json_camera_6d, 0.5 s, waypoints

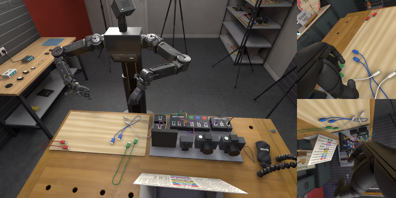R -413 -12 1043, 36 34 -87, 80 37 48, 24, tips 14 14 90, 14 64 92, 5 36 63, -9 33 55, -18 33 50. L -95 25 1047, -11 68 73, 59 -55 60, 24, tips 14 -14 91, 13 -64 92, 6 -37 62, -8 -34 56, -18 -33 50. Base. Camera 925, -4 -73 -68
{"right": {"position": [-0.413, -0.012, 1.043], "rotation": [-0.479, 0.867, 0.136, 0.799, 0.366, 0.478], "gripper": 0.024, "thumb": [0.014, 0.014, 0.090], "index": [0.014, 0.064, 0.092], "middle": [0.005, 0.036, 0.063], "ring": [-0.009, 0.033, 0.055], "little": [-0.018, 0.033, 0.050]}, "left": {"position": [-0.095, 0.025, 1.047], "rotation": [-0.801, -0.495, 0.336, 0.588, -0.546, 0.597], "gripper": 0.024, "thumb": [0.014, -0.014, 0.091], "index": [0.013, -0.064, 0.092], "middle": [0.006, -0.037, 0.062], "ring": [-0.008, -0.034, 0.056], "little": [-0.018, -0.033, 0.050]}, "base": [0.000, 0.000, 0.000]}

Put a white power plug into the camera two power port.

{"right": {"position": [-0.412, -0.011, 1.043], "rotation": [-0.480, 0.867, 0.136, 0.798, 0.367, 0.478], "gripper": 0.024, "thumb": [0.014, 0.014, 0.090], "index": [0.014, 0.064, 0.092], "middle": [0.005, 0.036, 0.063], "ring": [-0.009, 0.033, 0.055], "little": [-0.018, 0.033, 0.050]}, "left": {"position": [-0.147, 0.138, 1.159], "rotation": [-0.815, -0.464, 0.347, 0.574, -0.568, 0.589], "gripper": 0.024, "thumb": [0.013, -0.014, 0.091], "index": [0.013, -0.065, 0.092], "middle": [0.006, -0.037, 0.062], "ring": [-0.009, -0.034, 0.056], "little": [-0.018, -0.033, 0.050]}, "base": [0.000, 0.000, 0.000]}
